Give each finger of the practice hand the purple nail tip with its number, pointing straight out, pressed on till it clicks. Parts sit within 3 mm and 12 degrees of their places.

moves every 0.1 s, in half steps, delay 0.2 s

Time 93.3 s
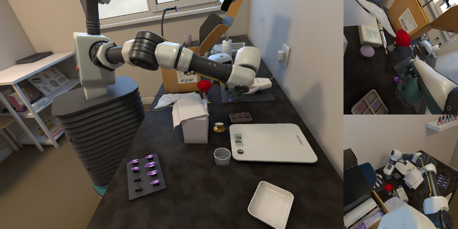C533 R553597422519598504478500597005t518533607i520559608m507545563r490542556l478542551e476531401

R540472536501532512500
R542484536501530512500
R536494532501526510500
R531498527501522508500
R520500520500516504500
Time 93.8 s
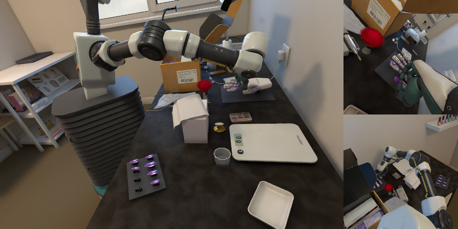C533 R562592429510600501502499600005t518533607i520559608m507545563r490542556l478542551e482528408

R511500513500510502500
R503498508
R498496502500502500500
hold
R494496501
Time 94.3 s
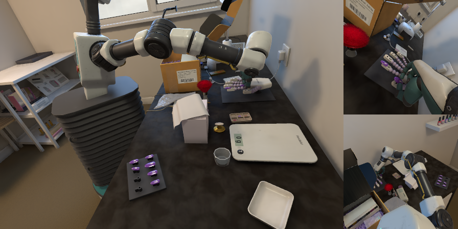C533 R567593433506600501513499599005t518533607i520559608m507545563r490542556l478542551e487528414

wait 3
R496504502
R496510502
R494514503500502498500
R494510503
R494506501
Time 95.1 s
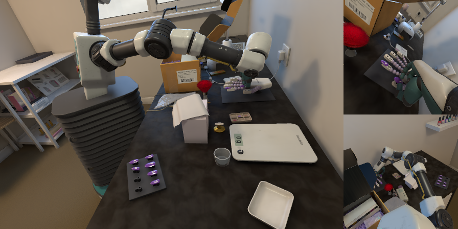C533 R567595433506600501513498599005t518533607i520559608m507545563r490542556l478542551e487529414

hold
hold
hold
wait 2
R496496502502500500500
hold
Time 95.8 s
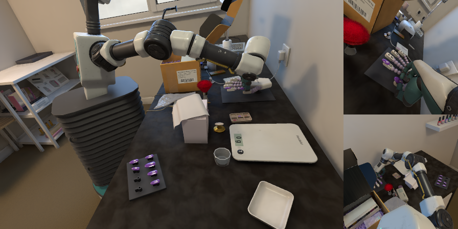C533 R567597433507600501514498599005t518533607i520559608m507545563r490542556l478542551e486529414

hold
hold
R494496501t501507497i500491495r500501499
R494498501498498500500
R494500501
R494502501
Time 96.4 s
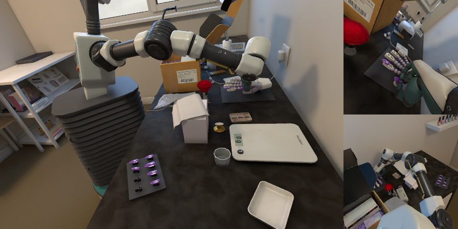C533 R566597433507600501514498599005t519533607i518559608m507545563r490543556l478542551e487529414

hold
hold
hold
R494502501
R494504501t500506498i502492496
R494504501
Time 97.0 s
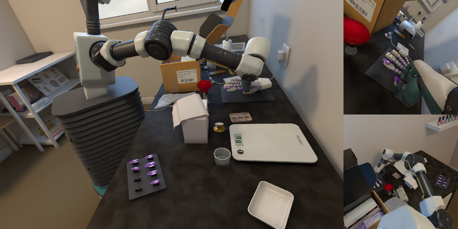C533 R566597433507600501513498599005t519533607i518559608m507545563r490543556l478542551e487529414

R494506501t500505498
Ri501493496
hold
hold
R496506500
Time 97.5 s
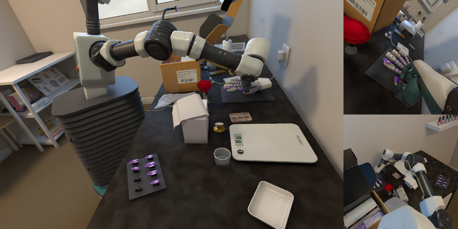C533 R566598433507600501513498599005t519533606i519559608m507545563r490543556l478542551e487530414

Rt500504499i501493497
R496508500
R496510500
Rt499503499i501494497r499500501
Rm500499501l501500501
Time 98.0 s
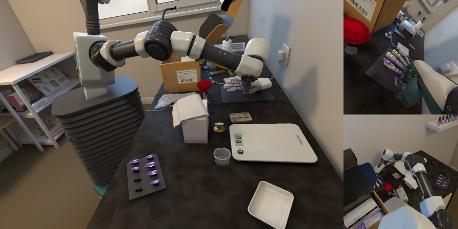C533 R566598433507600501513498599005t519533606i518559608m507545563r490543556l478542551e487530415

hold
hold
R496508500500498500500
R496510500500496500500t499504499i501493497m500501499
R498512500500492500500
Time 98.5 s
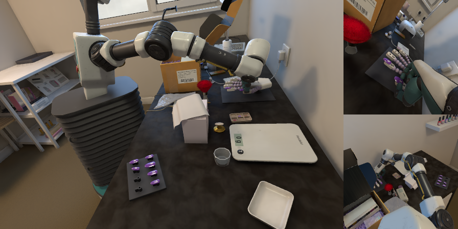C533 R566598433507600501513498599004t519533606i518560607m507544564r489543557l478542552e487530415

R498512500498492502500
R496512500498494502500
hold
hold
R498512500500500502500
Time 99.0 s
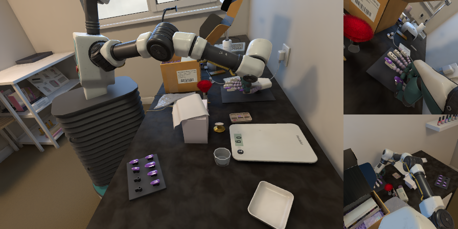C533 R566599433507600501508498600005t519533606i518560607m507545563r489543557l478542552e489532417

R498514500500500504500
R498516500
R498516500501500506500i501495499r500500499l500500499
Rm500499501r500499500l500499500
hold
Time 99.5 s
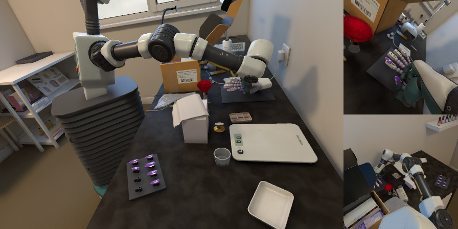C533 R566599433505600502508497600005t519533606i518559607m507545563r489543557l478542552e490533418

Rm500499502r500499502l501500502
hold
hold
R496508500t499502500i500497500
R496504500t500500501i500499500m500500499r500500499l500500499
R496500500t500498500i500502500
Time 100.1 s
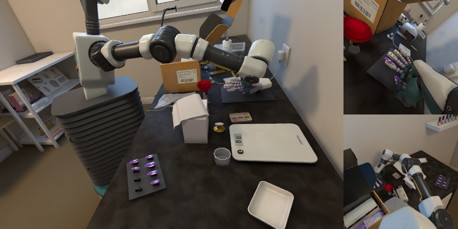C533 R566599433504600502508497600004t519533605i519560607m507544565r490542558l478541553e491534419

R496494500t500497500
R496486500i500502500
R494474501
R492460501t499500500i500502500m500500504r500500502l501498502
R492454501t498500501i499502501m500500506l500499503
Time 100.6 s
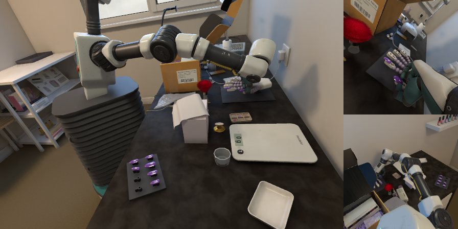C533 R567598433503600502508498600008t520530605i518562607m507544564r490542557l478541552e490533418

R494466503m500500506r500499506
Rm500500506l501499505
Rr500500504
Rr500500502l501499504
Rm500500501r500500502
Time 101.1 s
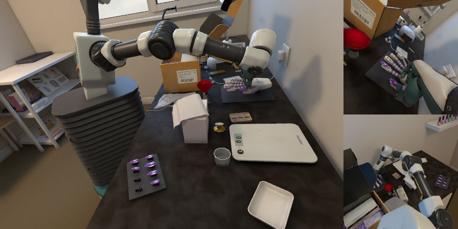C533 R567592433503600502508498600009t518530606i518564608m507544572r490541563l478539557e489530418

R494492505498500498500t500501500i500498499r500499502
R493484513493498495500t500504499i501496498m500500498r500500499l500501498
R486470524491492489500t500501500i500499500m500500501r500499500l500501500
R476460537488486485500t500503499i500497499m500500499r500500498l500500499
R462458540491478487500t500499501i500501501m500500502r500500501l500500501
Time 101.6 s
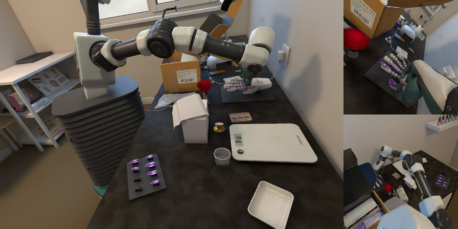C533 R566589435507600499506501600005t518533606i518562607m507544573r490541565l479539558e487526416

R448466538494472497500t500501500i500498500m499500500
R443478526496472504500t500498501i500501501m500500501
R451488515499478508500t500499500i500500501m500500501r500500501
R466494506501486508500
R482496502
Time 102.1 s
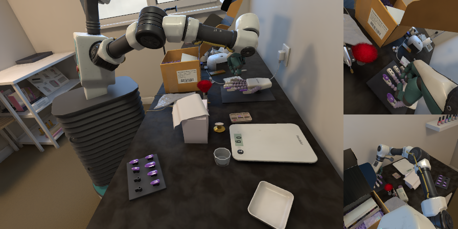C533 R557583442511599495487506599005t518533606i518562608m506543574r490541566l478539559e482519412

hold
R496496502t500501500
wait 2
R496496500 B498496493
B494490480
B489483465
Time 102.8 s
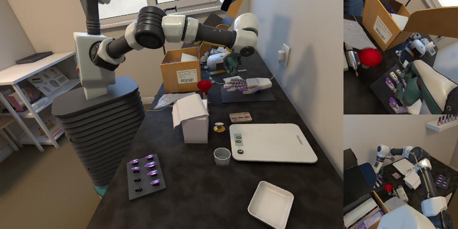C533 R554583442508600496483505598005t518533606i518562608m506543574r490540566l478539559e481518411

R495496492502500500500 B484476451
B480470440
B477466431
B475464426
B474463423
